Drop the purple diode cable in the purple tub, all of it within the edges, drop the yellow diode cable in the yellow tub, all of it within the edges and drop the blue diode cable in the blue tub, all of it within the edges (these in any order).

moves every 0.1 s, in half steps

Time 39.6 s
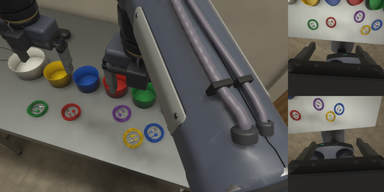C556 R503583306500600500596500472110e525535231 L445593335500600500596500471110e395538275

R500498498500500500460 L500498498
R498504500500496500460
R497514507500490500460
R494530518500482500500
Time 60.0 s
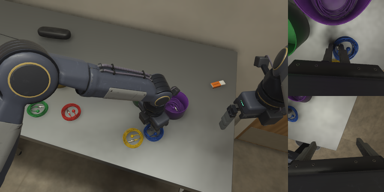C556 R572621310500600500599500510109e540541241 L513669331499600501555502416017e452567307

L498498500500500500493
hold
hold
L498500498500500500495
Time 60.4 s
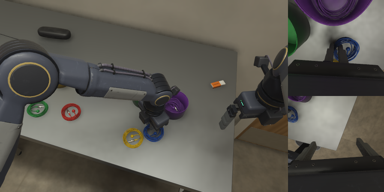C556 R572621310500600500599500510109e540541241 L513669331499600501555502416011e452567307

hold
hold
hold
L498500498500500500497
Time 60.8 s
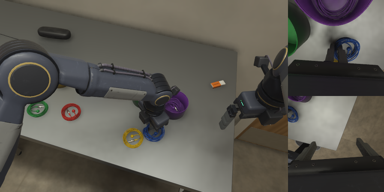C556 R572621310500600500599500510109e540541241 L513669331499600501555502416009e452567307

L498500498500500500497
L500500498500500500497
hold
hold
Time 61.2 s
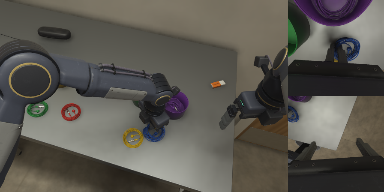C556 R572621310500600500599500510109e540541241 L513669331498600501555502416008e452567307

hold
hold
hold
hold
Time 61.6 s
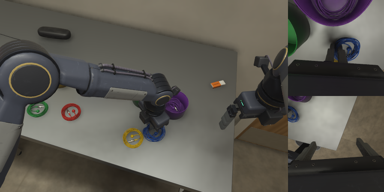C556 R572621310500600500599500510109e540541241 L513669331498600501555502416008e452567307

hold
hold
hold
hold
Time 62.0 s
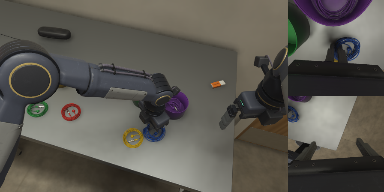C556 R572621310500600500599500510109e540541241 L513669331498600501555502416008e452567307

hold
hold
L498500498
hold
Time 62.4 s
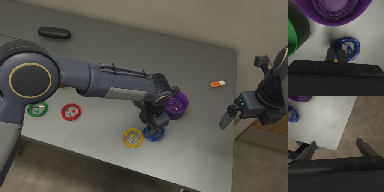C556 R572621310500600500599500510109e540541241 L513669331498600501555502416008e452567307

hold
hold
hold
hold
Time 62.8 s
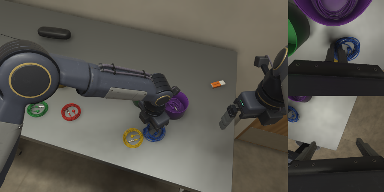C556 R572621310500600500599500510109e540541241 L513669331498600501555502416008e452567307

hold
hold
hold
hold
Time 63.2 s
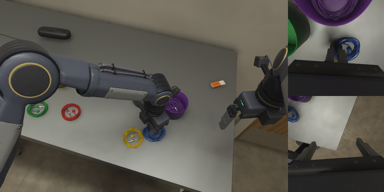C556 R572621310500600500599500510109e540541241 L513669331498600501555502416008e452567307

hold
hold
hold
hold
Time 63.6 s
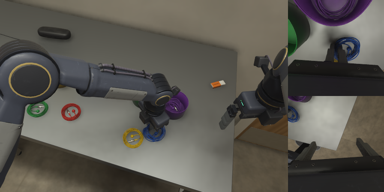C556 R572621310500600500599500510109e540541241 L513669331498600501555502416008e452567307

hold
hold
hold
hold
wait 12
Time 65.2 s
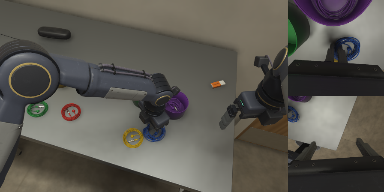C556 R572621310500600500599500510109e540541241 L513669331498600501555502416008e452567307

L498490498
L498476498
L498452498
L498430498
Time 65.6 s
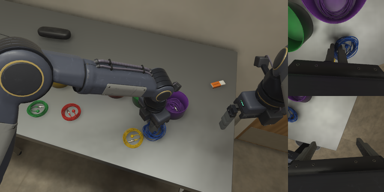C556 R572621310500600500599500510109e540541241 L513663331498600501555502417008e450565306

L496412501
L493402504
L482402512
L466414524
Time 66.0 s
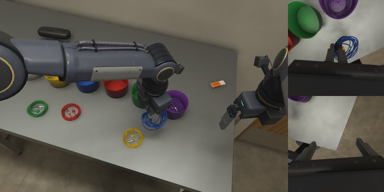C556 R572621310500600500599500510109e540541241 L510641333499600501555502416008e444557302

L444442543500500498500
L428474555
L419492561
L419498561
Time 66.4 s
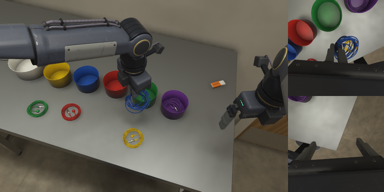C556 R572621310500600500599500510109e540541241 L497635343500600501555501416008e433554304

L416500563
L417500561
L418498563e456510522
L418498563498500500500
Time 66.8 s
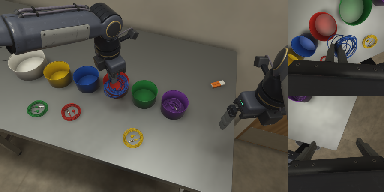C556 R572621310500600500599500510109e540541241 L477636359500600501555501416008e422554308

L419500561
L417500561
L421498560
L421500560
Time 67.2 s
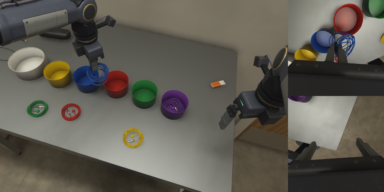C556 R572621310500600500599500510109e540541241 L460636373500600500555500416008e414557311

L428504555
L438506546
L459508529
L477510515
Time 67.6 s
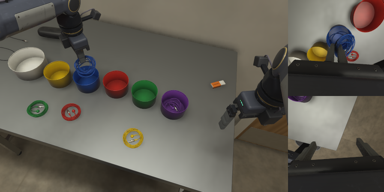C556 R572621310500600500599500510109e540541241 L449637381500600500555500416008e410561315

L491506504
hold
hold
hold
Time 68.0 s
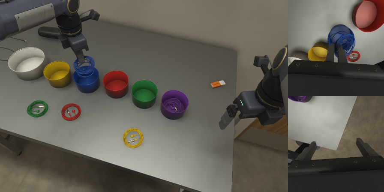C556 R572621310500600500599500510109e540541241 L448638382500600500555500416008e410561315

hold
hold
L502500498
hold
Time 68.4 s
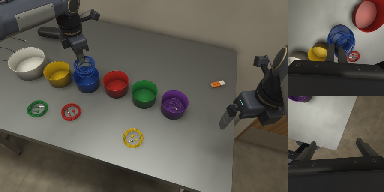C556 R572621310500600500599500510109e540541241 L448638382500600500555500416008e410561315

hold
hold
hold
L498508500
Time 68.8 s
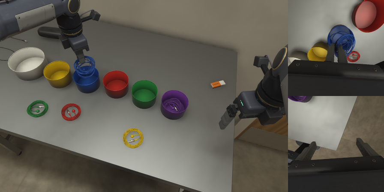C556 R572621310500600500599500510109e540541241 L448638382500600500555500416008e410561315

L498520502
L498534500
L498542498
L500546498
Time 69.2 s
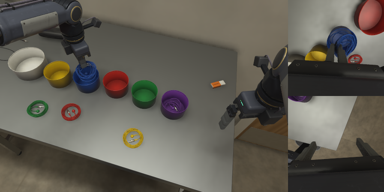C556 R572621310500600500599500510109e540541241 L448647382499600500555500416008e410563317

L500546498
L499548496
L501546496
L501546496
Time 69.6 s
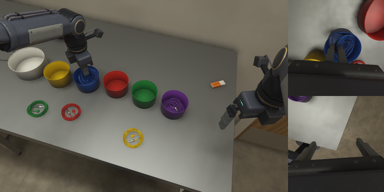C556 R572621310500600500599500510109e540541241 L448657382500600500555500416008e411567320

L501544496500500498514
L501538496
L499526496
L499512496
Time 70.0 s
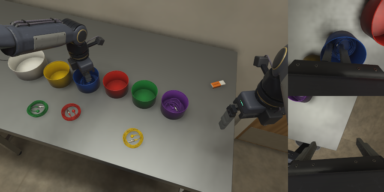C556 R572621310500600500599500510109e540541241 L448665381500600499555499416022e412570322

L500502498
hold
hold
hold
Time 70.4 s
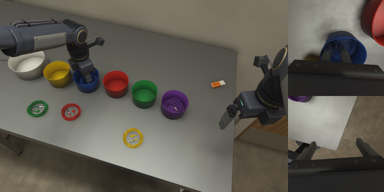C556 R572621310500600500599500510109e540541241 L448665382500600499555499416022e412570322

hold
hold
L500488498
L500474498
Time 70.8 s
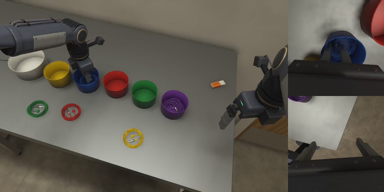C556 R572621310500600500599500510109e540541241 L448664382500600499555499416022e412570322

L500450498
L501432496500500500517
L512424481
L526430461500504500500
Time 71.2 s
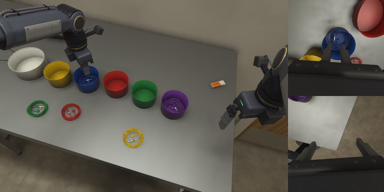C556 R572621310500600500599500510109e540541241 L450649379500600500555499416025e411564318

L544446441500508500500
L554470427500508500500
L556488420500508500500
L558496420500508500500
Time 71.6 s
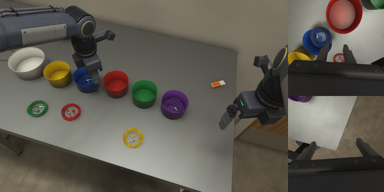C556 R572621310500600500599500510109e540541241 L462643364500600500549500413039e413556310

L560498419498508500500
L560500419498508500500
L558502420500510500500
L558504420500510500500
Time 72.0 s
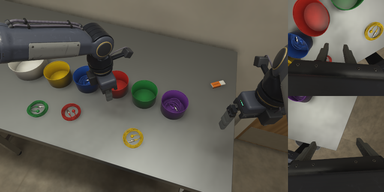C556 R572621310500600500599500510109e540541241 L476644346500600500543500410039e418552305

L558506420500508500500
L558510420500508498500e529498492
L559514422500508498500e532500495
L557518424500508500500
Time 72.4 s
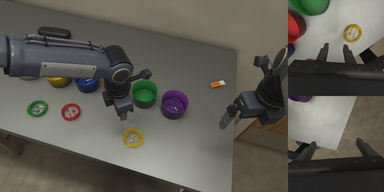C556 R572621310500600500599500510109e540541241 L489647329500600500538500407039e424550302

L557526422500510500500
L552536427500510500500
L543544442500508498500
L531550456500508498500
